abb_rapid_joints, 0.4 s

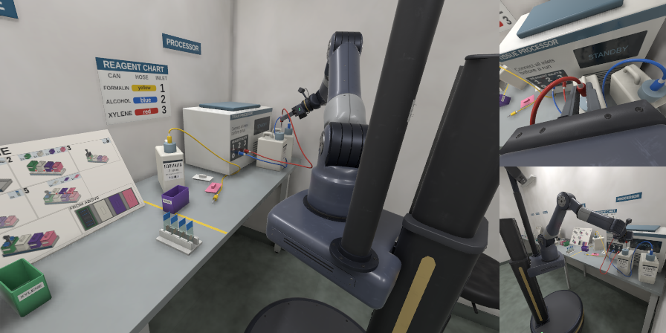R joints 55 51 62 62 67 -104, 560 -388 280, 78 31 -55, 38 -93 1, 15. Torso joints 514. Base. Camera -163 557 447, 66 -66 -35, -69 -72 5
MoveAbsJ [54.5,51.0,61.9,62.3,66.9,-103.5], vmax, fine, tool0;
g_MoveTo 15.3;
Set_torso [513.5];
Set_base [0.0,0.0,0.0];

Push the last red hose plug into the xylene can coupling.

MoveAbsJ [54.6,51.9,62.5,63.2,66.1,-104.6], vmax, fine, tool0;
g_MoveTo 0.0;
Set_base [-0.1,0.0,0.0];
